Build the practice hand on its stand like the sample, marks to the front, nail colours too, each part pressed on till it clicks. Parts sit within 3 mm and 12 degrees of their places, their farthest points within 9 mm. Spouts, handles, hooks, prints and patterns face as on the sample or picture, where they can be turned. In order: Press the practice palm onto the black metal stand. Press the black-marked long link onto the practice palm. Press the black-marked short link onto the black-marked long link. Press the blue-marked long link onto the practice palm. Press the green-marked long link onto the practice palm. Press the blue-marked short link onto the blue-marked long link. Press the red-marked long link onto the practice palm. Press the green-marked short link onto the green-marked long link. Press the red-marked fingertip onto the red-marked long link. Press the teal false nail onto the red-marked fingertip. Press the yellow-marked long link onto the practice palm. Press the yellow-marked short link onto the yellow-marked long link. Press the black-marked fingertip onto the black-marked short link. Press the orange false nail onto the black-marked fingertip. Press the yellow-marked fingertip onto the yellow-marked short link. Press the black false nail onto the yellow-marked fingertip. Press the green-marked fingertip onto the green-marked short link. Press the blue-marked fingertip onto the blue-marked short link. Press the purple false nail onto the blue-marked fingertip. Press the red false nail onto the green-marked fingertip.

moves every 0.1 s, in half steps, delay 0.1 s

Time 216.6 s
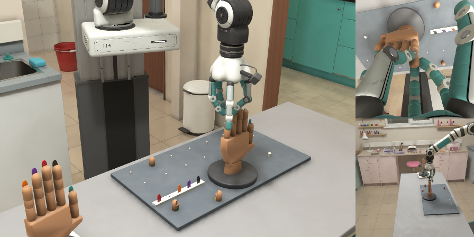C525 R534614507500600500408500540010t500487645i590471645m508510646r492511646l406469643e482501579

hold
hold
R496502501501498502500
R496506501501496504500
R498510501501496504500
R498512501t500524483i501500499l501500500
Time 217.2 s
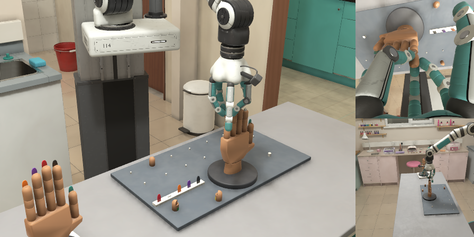C525 R534615507498600500408498538011t500487645i588471646m508510646r491511646l408470644e483503578

R498514501501500502500
R496516501
R497522503t500527480m482480481r517478480l502501501
R497530503t500530477m480477478r519476477
R495534504t500533472m480474474r519474475
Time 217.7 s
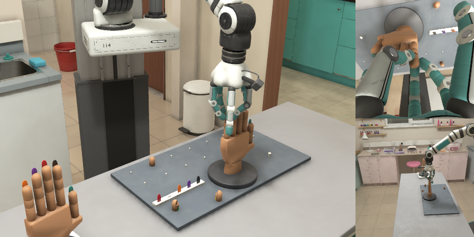C525 R534618506497600500407497538011t500487645i589471645m508510646r492511646l410471645e484505577

R495536504
R495534504t500532473
hold
hold
R495520504t500517489m489485490r511485490
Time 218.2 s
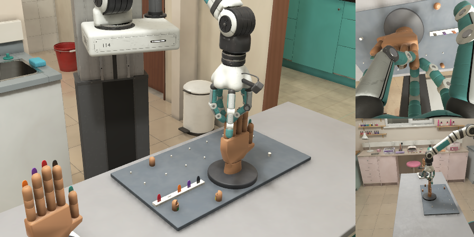C525 R534619506497600500407498538010t500489644i589471645m508511646r491512646l411471645e484505577

R497508503500500500500t500499500m500499500r500499500
R496502501m500500499r499500500
R496496501m500500499
R498486501t500500499m500500499r500500499
R497472503m500501499r500500499
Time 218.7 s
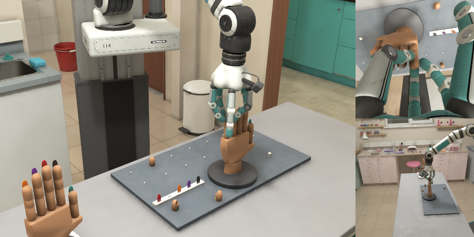C525 R534618506497600500407497538016t500486644i589471645m509512646r489514647l411471645e483504578

R497454503t500496500i502499499m502504500r499503499l498499499
R493446504500494500500t500490501i511496494m506509500r496506499l488496493
R480462510501478502500t500491502i513496492m505507501r496506501l485495491
R466484518501460504500t500494502i516495490l485495491
R452496522502436506500i514496490r499502501l488496491
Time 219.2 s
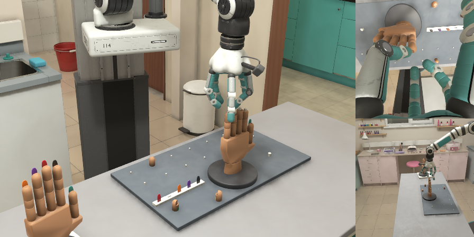C525 R531609508496600499403496522031t500477646i601467638m514519646r486519646l397467638e480498582

R440498523500418506500t500498501i511497492l491497492
R437498520500412506500i506498495l494498494
R441498512498410509500l496499496
R447498502496408509500i501499499
R453498495496408507500
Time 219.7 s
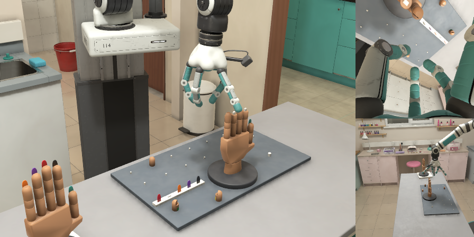C525 R515609512492599493418489443033t500475647i612464630m514520646r485520646l388464629e473491588

R454498486495408505500
R459500478495408504500
R465502472493412504500
R472506466493416504500
R475520461494420502500
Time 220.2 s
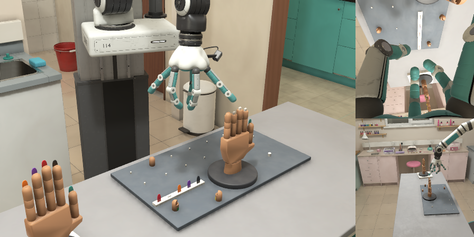C525 R506610505498598482489482402033t500475647i613463629m514520646r485520646l388464629e467488588

R480538458494426500500
R483550455494430500500
R485562454493432498500
R488570451493436498500
R492578463495452497500
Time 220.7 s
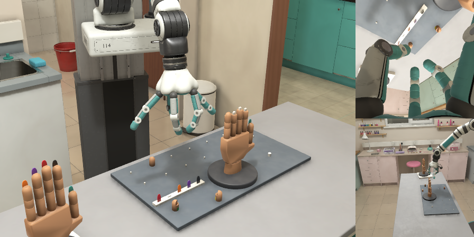C525 R502625492512597481550477417033t500475647i613463629m514520646r485520646l388464629e466497576

R495584476498470499500
R495582491498486499500
R498574499
R499552502
R499530502
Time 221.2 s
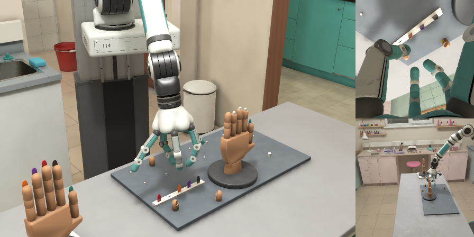C525 R502645488515597482561476425033t500475647i613463629m514520646r485520646l388464629e468509565

R499510502
hold
hold
R498506501t500503500m499498500r501498500
R499516502t500505500m498496500r503496500
R499526502t500505500
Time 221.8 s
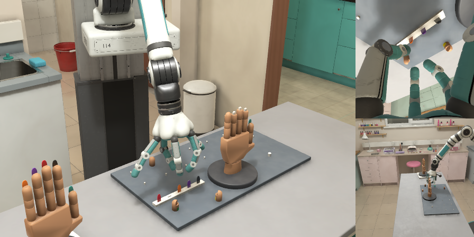C525 R502648488515597481561476425031t500476647i613463629m514519646r486519646l388464629e469511564

R499534502t500505500m497496500r503496500
R496540501t500505500m497496500r503496500
R496540501t500505500m497496500r503496500
R497530503t500505500m497496500r503496500
R499518502t500505500m497496500r503496500
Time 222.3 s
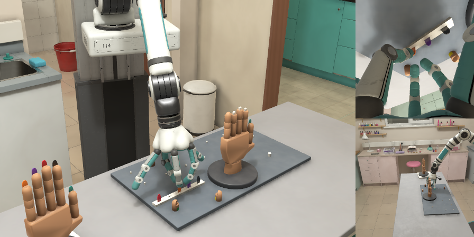C525 R502659489515597482561476425017t500484647i613463629m510513647r490514647l388464629e470518560

R498508501t500505500m497496500r503496500
R498504501t500505500m497496500r503496500
Rt500505500m497496500r503495500
Rt500505500m496496500r504495500
Rt500505500m495494502r505494502
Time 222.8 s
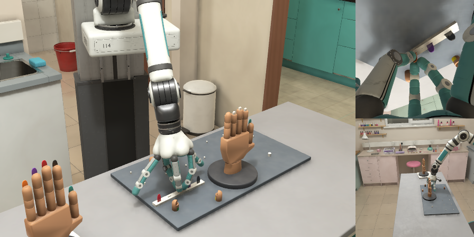C525 R502661489516597481561476425004t500492647i613463629m507508647r493508648l388464629e470519559

Rt500507496m492491498r508491498l500500501
Rt500520485i497501502m487483484r514483484l502500502
Rt500531471i494502505m480474469r521473468l505502505
Rt500534467i494502505m478473466r522473465l506502505
R499490502t500531471i494502505m479473469r521472467l506502505
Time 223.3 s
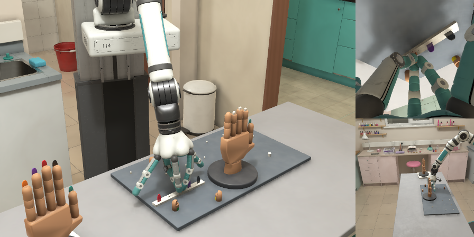C525 R502661488516597481561476425000t500497644i609464633m506507648r494507649l390464632e470519559

R497478503t500527474i494502505l506502505
R497452503t500526476i494502505l506502505
R498424501i494502504l506502504
R503406503i494502504l506502504
R511396511498500499500i495502503m480471469l506502504
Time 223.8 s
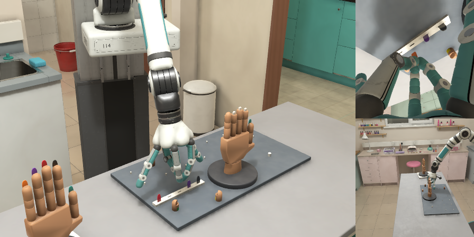C525 R502648489516597481561476425000t500499642i600467640m505508647r494508648l399467639e468509565

R535392528495500495500i494502503l507502504
R557392542492500492500
R578392557489500491500t500526477i495502503
R589396565487500489500i495502502l504501502
R586414563487502489500
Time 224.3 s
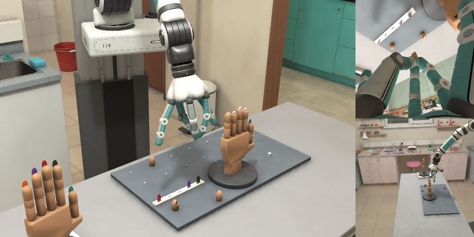C525 R517619499521594473559466427000t500499642i593470644m505508647r494508648l407470643e469491586

R573434554489502489500
R547460535493500491500r522471468l502501501
R524482518496498495500
hold
R501498504
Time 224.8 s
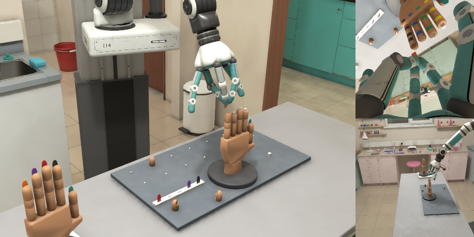C525 R532607509527590466556456430000t500499642i589471645m506508647r495508648l410471645e470486595

R499498502500500500500
hold
R496498501
hold
hold
R496498501
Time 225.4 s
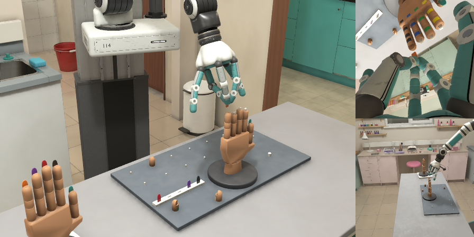C525 R532607509527590466556456430000t500499642i589471645m506508647r495508648l410471645e470486595

hold
R496498501
hold
Rt500525478m479471469l501500500
hold
R498502501501504502500
R498510501503512503500
R499516502503512503500
R498516501502506501500
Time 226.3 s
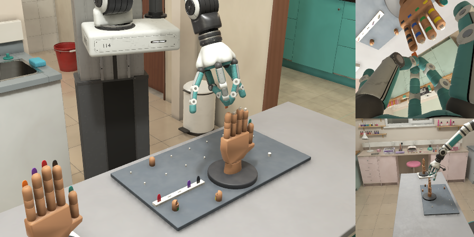C525 R532609509524591466553458426000t500499642i589471645m506508647r495508648l411471645e471487594

R498512501
R499508498
R499504498
R500504500
R498506501
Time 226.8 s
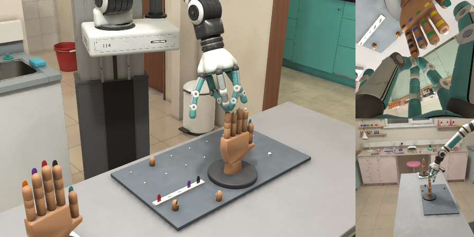C525 R533612508523591466552459425000t500499642i589471645m506508647r495508648l411471645e473488592

R496506501
R496504501
hold
Rt500524479m478471468r523471467
hold
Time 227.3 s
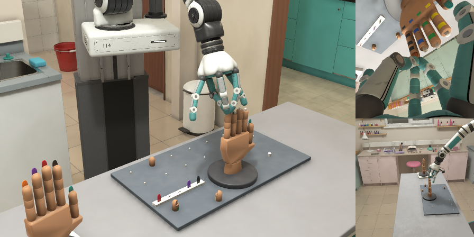C525 R533614508523591466552459425000t500499642i589471645m506508647r495508648l411471645e473489591

hold
Rt500513490m487484486r513483486
Rt500501500m500499500r500499500
Rt500499500m501500500r500501500
Rm500500499
Rt500500499m500500499r500500499
Rt500499500i502499499m500500499l498499499
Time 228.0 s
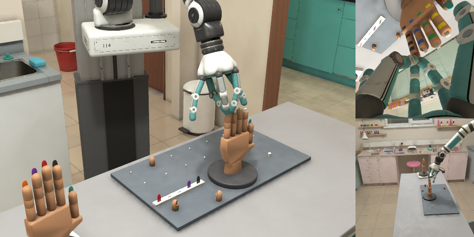C525 R533614508523591466552459425003t500497643i589471645m507510648r493510649l411471645e473489591

Rt500494500i504499498m502503499r498503499l496499498
Rt500490502i514496493r498502498l488496493
Rt500489503i516495491m502502499l487496492
Rt500494503i513496492m501500500r500500499l487496492
R498496501502500501500i510496492m500499500l490497493
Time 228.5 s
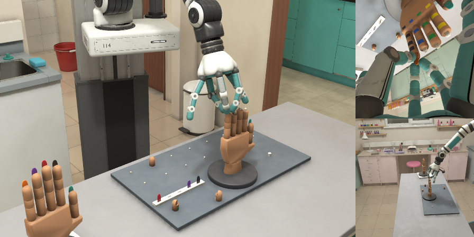C525 R533614508523591466552459425013t500486645i603467638m509512647r491512647l400467639e473489591

R498494501505500503500i508497493l492497494
R499490498513498509500l493498494
R501484496521496515500l495498495
R503482495529494521500l496499497
R503482495532494524500
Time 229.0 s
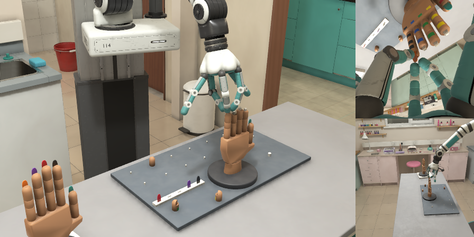C525 R533611508516596478557473422013t500485647i612464630m509512647r492512647l389464630e476492588

R503484495529494521500i501500499
R501488498523496516500
R498492501516498512500
hold
hold
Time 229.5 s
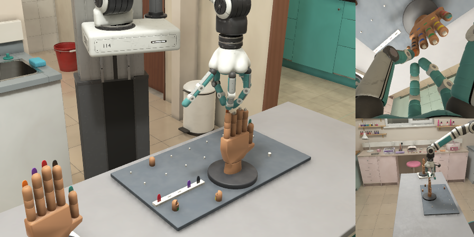C525 R534609507500600500562500422013t500485647i613464629m509512647r492512647l387463629e480499581

hold
hold
Rt500503500m497497500r502497500
Rt500505500m497496500r503496500
Rt500505500m496496500r503496500
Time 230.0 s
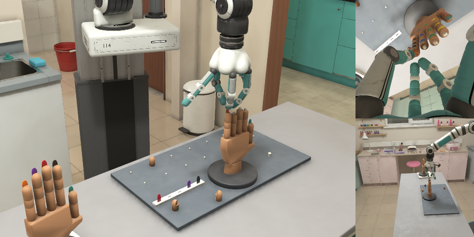C525 R534609507500600500562500422008t500488647i613464629m507510647r493510647l387463629e480499581

Rt500505500m496495499r504495499
Rt500505500m495494502r505494502
Rt500505500
Rt500504498i499500501m495495496r505495497
Rt500510494i496501504m489488492r510489492l503501502
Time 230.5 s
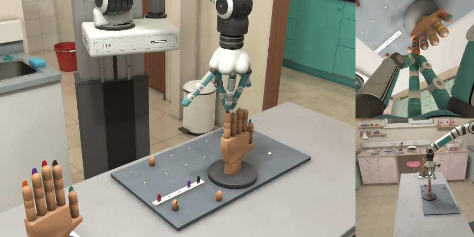C525 R534609507500600500562500422000t500494647i613464629m506505651r494505651l387463629e480499581

Rt500512493i494502505m489488492r511488492l507502506
R498500501t500505498i494502505m493494497r507494497l508503507
R498502501t500503499i494502505m494495497r506495497l505502504
R496506501i494502505l501500500
R496510501t500503498i495501503m494496497r505496497l497499497
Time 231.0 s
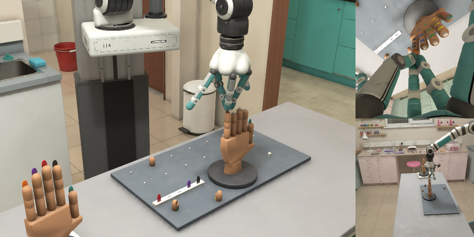C525 R534610507500600500562500422000t500495647i605466636m506503650r494502650l399467639e480499581

R496516501t500506497i499500500m492495496r507496497l494498495
R497522503
R497530503t500506497i503499498l493498494
R497534503l494498495
hold
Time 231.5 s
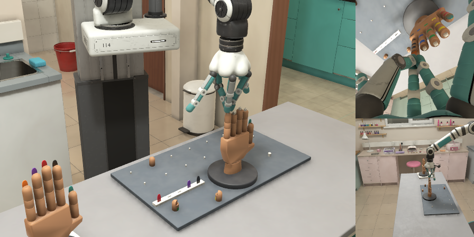C525 R534611507501600499562499422000t500497646i605466636m506504650r493505651l397467637e481500580

Rm492493495r508493495
Rt500505498m491491495r508492495
Rt500505497i499501501m490490494r509491494
R497524503t500502498i500501500m492492495r507493495l497499498
R496512501t500489502i503499497m499502498r500503498l495498496
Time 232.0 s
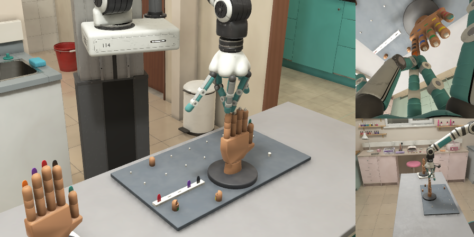C525 R534611507501600499562499422000t500498644i604466636m507506651r494506651l395466636e481500580

R498504501500500500500t500480502i507497494m506512497r492515499l493498494
R498498501t500477502i508497493m511519498r489519498l496498496
R496484499499496498500t500476501m511518497r489518499l496499496
R493470496500486500500t500487500m508511498r493510497
R491478482500466500500t500494501
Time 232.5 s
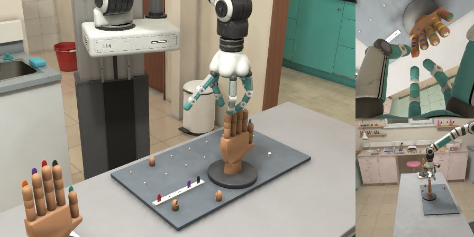C525 R533609506500600499566499425041t500470646i612463629m516522647r483523648l388464630e480499581

R489498461500442500500t500500501r499502499
R485530448500428500500m501501500
R485560440500424500500
R482580436501432502500
R483588438500444500500
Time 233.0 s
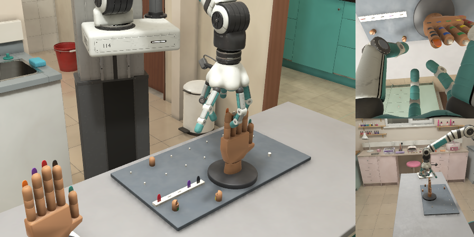C525 R530619492500600501597500477044t500470647i613463629m518524646r482525647l387464629e482512570

R485590446498458501500
R488590458498472501500
R490586472498486499500
R494580487
R498562499
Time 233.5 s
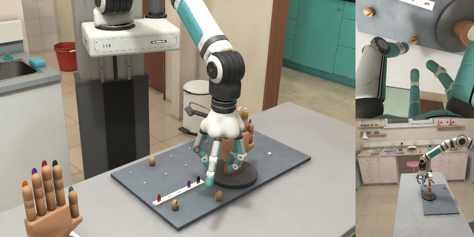C525 R528644481500600500600500500044t500470647i613463629m518524646r482525647l387464629e484531559

R499536502500500500500
R498514501
hold
hold
R499498502
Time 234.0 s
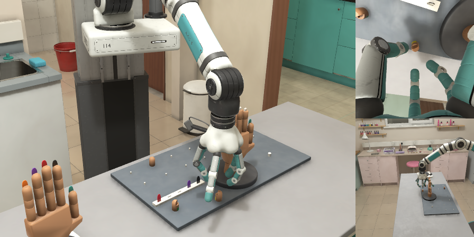C525 R528649481500600501600500500044t500470647i613463629m518524646r482525647l387464629e485535558

hold
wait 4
R499504502498502501500t500504500m498497500r502497500
R499514502498506501500t500506500m497496500r503495500
R499528502500508500500
R498536501499506498500t500506500m497496500r503495500
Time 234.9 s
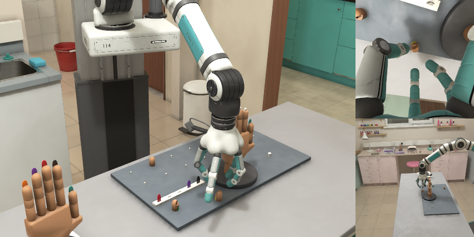C525 R528652482500600500600500498037t500474647i613463629m516522647r484522647l387464629e485537558

R496540501t500505500m497496500r504495500
R496536501500502500500t500505500m497496500
R499528502t500506500m497496500r504495500
R499518502t500506500m497496500r504495500
R498510501t500506500m497496500r504495500
